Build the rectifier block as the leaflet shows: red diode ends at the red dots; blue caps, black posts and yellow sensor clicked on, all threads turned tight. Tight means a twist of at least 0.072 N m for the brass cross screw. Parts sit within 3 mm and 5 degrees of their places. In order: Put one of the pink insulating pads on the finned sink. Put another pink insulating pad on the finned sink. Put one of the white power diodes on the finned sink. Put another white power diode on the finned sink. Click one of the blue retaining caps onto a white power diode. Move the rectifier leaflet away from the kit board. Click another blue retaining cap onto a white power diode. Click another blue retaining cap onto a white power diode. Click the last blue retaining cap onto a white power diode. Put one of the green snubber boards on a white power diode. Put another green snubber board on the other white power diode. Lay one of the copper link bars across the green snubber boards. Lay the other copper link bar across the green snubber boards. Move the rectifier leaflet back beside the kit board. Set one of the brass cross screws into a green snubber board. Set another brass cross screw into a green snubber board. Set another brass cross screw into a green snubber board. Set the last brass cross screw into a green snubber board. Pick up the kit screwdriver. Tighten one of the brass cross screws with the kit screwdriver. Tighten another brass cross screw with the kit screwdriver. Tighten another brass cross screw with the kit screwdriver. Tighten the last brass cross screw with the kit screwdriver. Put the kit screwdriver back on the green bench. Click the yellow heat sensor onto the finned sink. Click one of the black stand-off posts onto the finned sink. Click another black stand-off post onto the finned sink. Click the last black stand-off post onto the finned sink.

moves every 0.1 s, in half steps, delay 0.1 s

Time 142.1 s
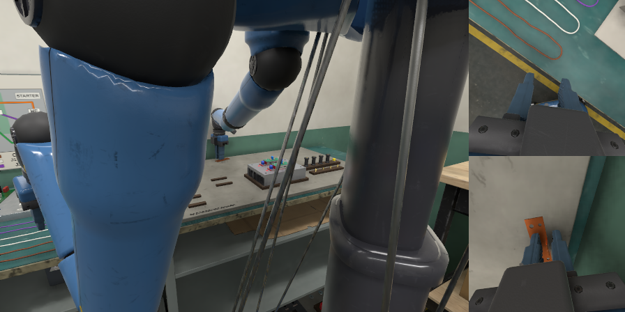C517 R481593550500600500435500576018e503527473 L399573367467590528565500576038e463574313

hold
hold
hold
hold
R493488494501504502500
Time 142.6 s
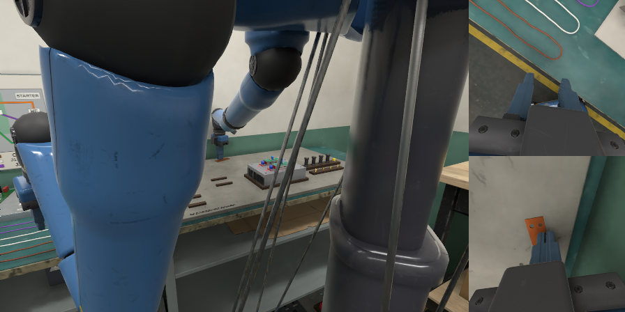C517 R481593550500600500435500576001e503527473 L399573367467590528565500576038e463574313

R483470484503510505500
R469460464506514508500
R455462442506516508500
R442464428507518510500
R433464419505518511500
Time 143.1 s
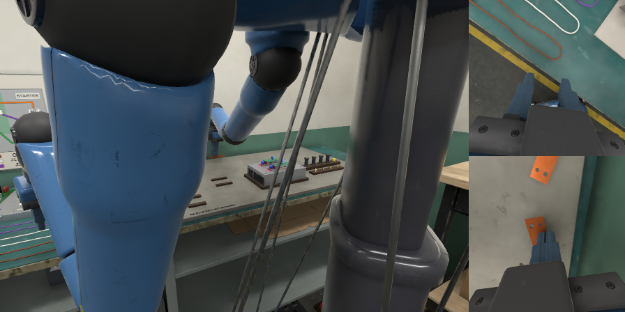C517 R473585541494600505444492583001e502541465 L399573367467590528565500576038e463574313

R429466412505518511500
R427466411506520513500
R425466412505520515500
R424466410508520516500
R424466410509520518500
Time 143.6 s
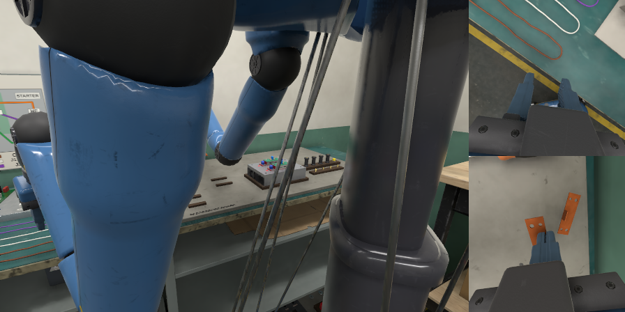C517 R455576520485598513460482590001e496556449 L399573367467590527565500576038e463574313

R425466412509520518500
R425466412507518519500
R427466411505518520500
R431466415501518517500
R440472429498518514500
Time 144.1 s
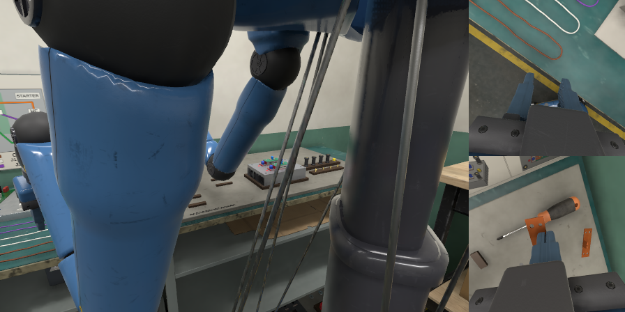C517 R433566493471592526483468593001e491563433 L399573367467590528565500576038e463574313

R450478442497518512500
R464482457497518512500
R477488471496516511500
R489494485
hold
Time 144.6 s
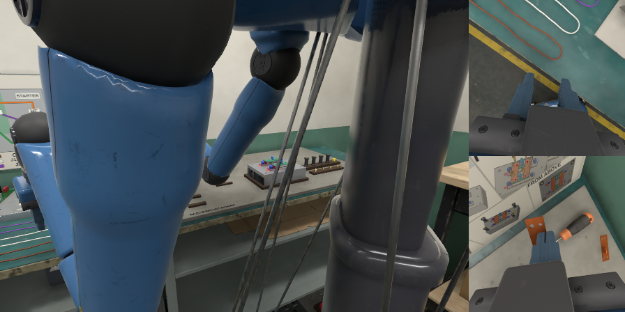C517 R422561480466589529502470595001e486564427 L399573367467590528565500576038e463574313

hold
hold
B499500497
B498500491
B497499482
B495499474
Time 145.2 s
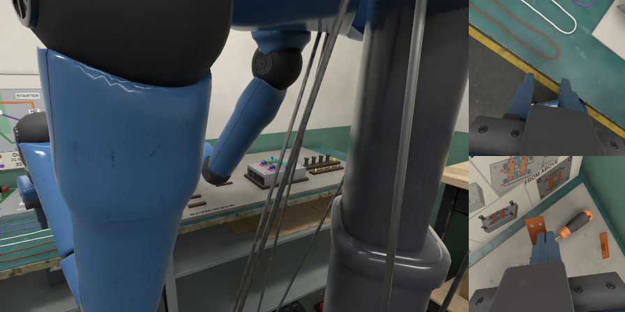C517 R425561482466589530503470595001e487564427 L400573369468590528566500575038e463574314

L503498501 B493499466
B492499458
B491498450
B489498444
B488499438
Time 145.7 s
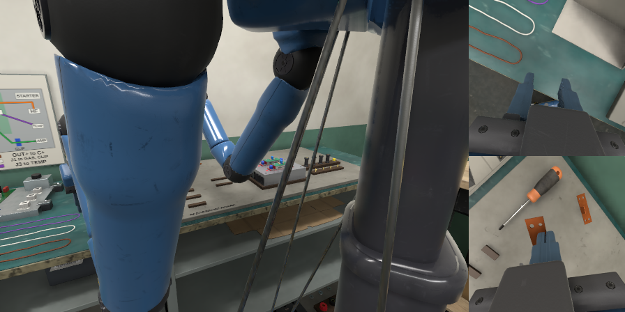C517 R454561495471589535518470594001e504564431 L411573388473590533577500564038e464574322

B487499433
B486498429
B486498425
B485498421
B485498420
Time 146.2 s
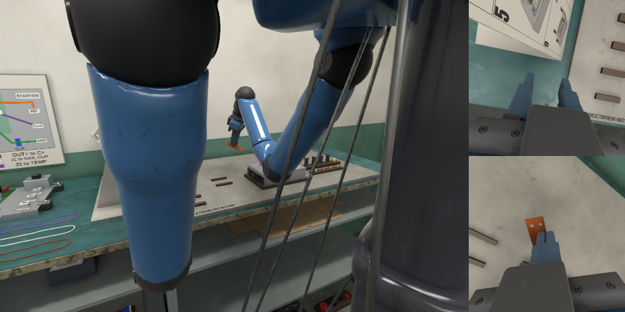C517 R500561506480589540540470586001e537564431 L433573412482590538590500543038e470574336

B484498419
B484499419
B484499420
B485498422
B486498425
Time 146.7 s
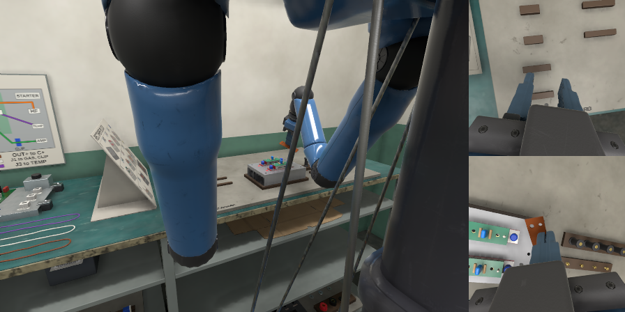C517 R568561501495589545567470568001e573564419 L473573435495590542599500511038e481574350

B487498428
B487499432
B488499437
B489499444
B491498451
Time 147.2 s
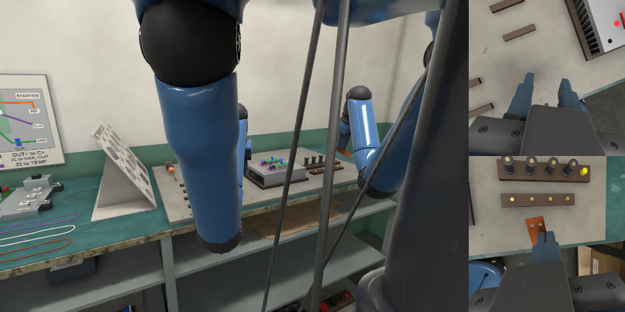C517 R616561482507589544582470548001e601564401 L507573443507590542599500485038e493574360

B492498457
B493499465
B495499473
B497499481
B498500490
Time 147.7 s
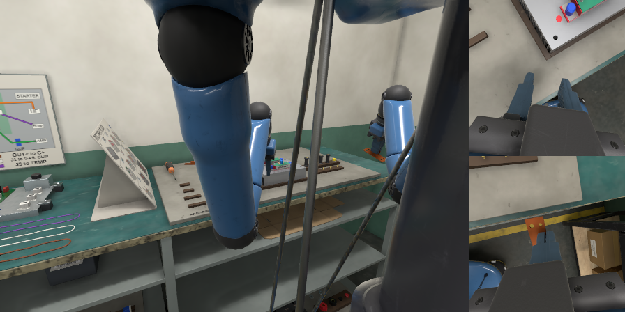C517 R639561467513589543588470536001e614564388 L526573443512590541596500471038e501574363

hold
hold
hold
hold
hold
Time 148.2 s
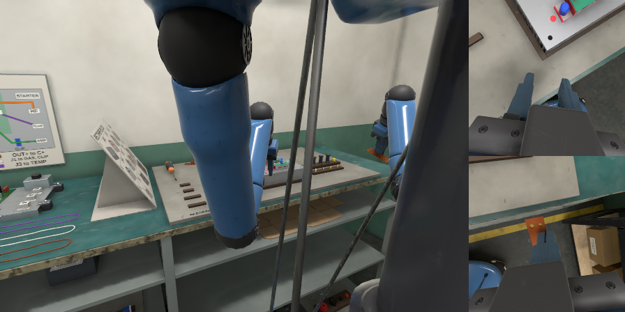C517 R640561466513589543589470535001e616564386 L527573443513590541595500470038e502574364

R472500507
R437502517498500501500
R407502524497500504500
R386502530498500505500
R376504532498500505500
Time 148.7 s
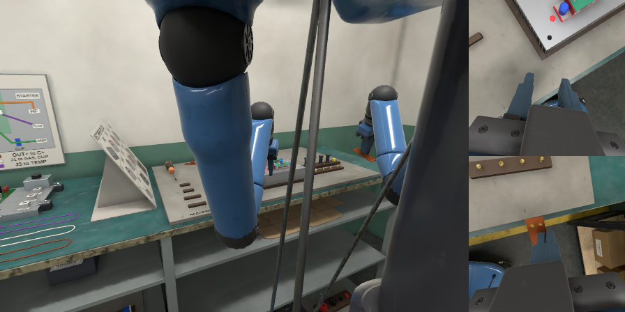C517 R625562471512590542589472536001e610564388 L527573443513590541595500470038e502574364

R376504532496500506500
R376504532495500509500
R375504531494498510500
R372504530489498510500
R372504530485498510500
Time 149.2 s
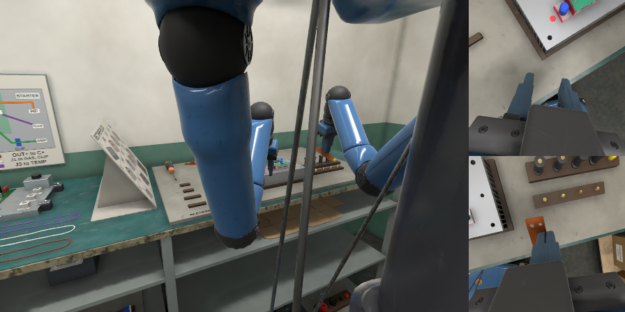C517 R590564480505593537591480537001e595560395 L527573443513590541595500470038e502574364

R374506529477498508500
R380508526472498507500
R402510518469500504500
R424510512465500501500
R443514507469498499500
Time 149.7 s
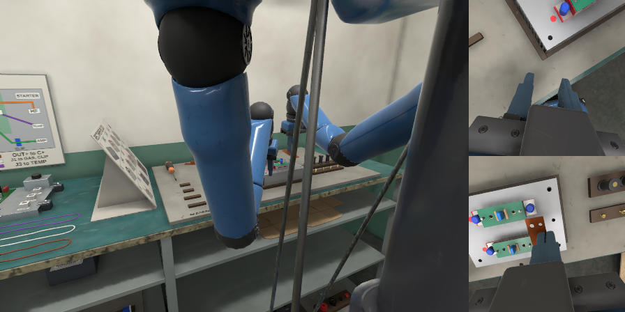C517 R559566487501599512591494541001e580543408 L527573443513590541595500470038e502574364

R466522503483498501500
R484524503495500503500
R496512502
hold
hold
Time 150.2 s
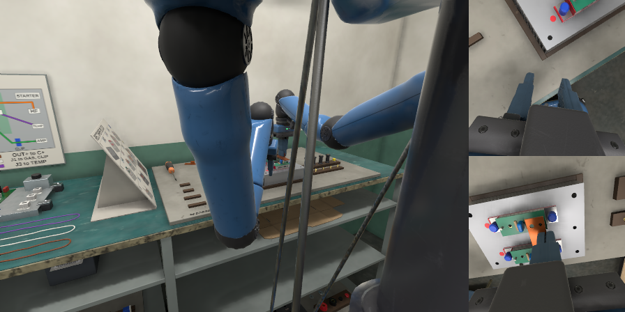C517 R552571488500600500591500542001e576532414 L527573443513590541595500470038e502574364

hold
R502502499
R504506498498500501500
R504508498
R502510499
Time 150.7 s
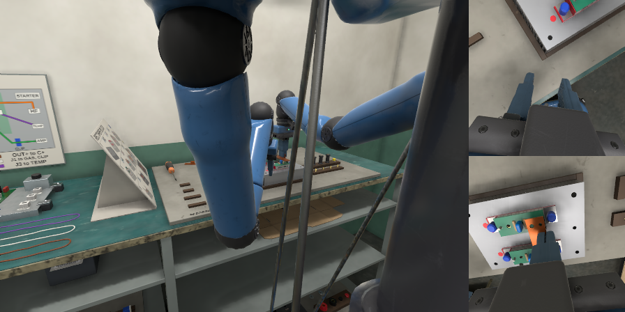C517 R553572488500600500591500542001e576533414 L527573443513590541595500470038e502574364

R500510500
R500508500
R500510500
R500514500
hold
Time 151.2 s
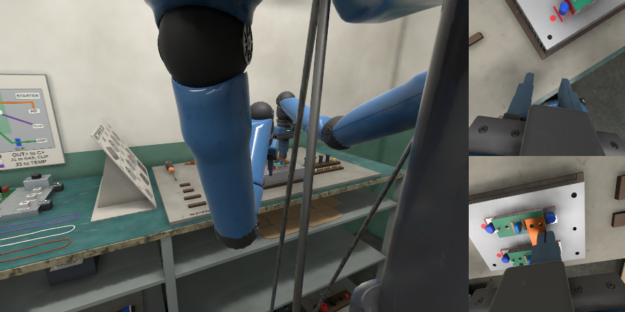C517 R553573488500600500591500542001e576532414 L527573443513590541595500470038e502574364

hold
R500506500
R500500500
R500492500
R500486500
